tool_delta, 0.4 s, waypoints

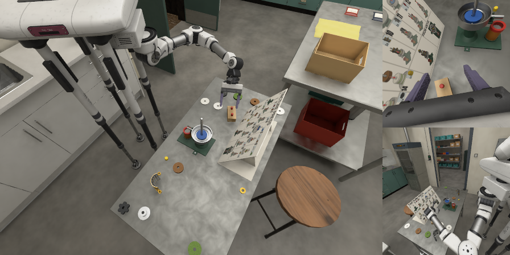R 174 791 656, -14 74 -66, -98 -1 19, 77. Base. Camera 928, -4 84 54, 100 5 0

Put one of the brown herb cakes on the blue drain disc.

R395408445507495493500 B500500500
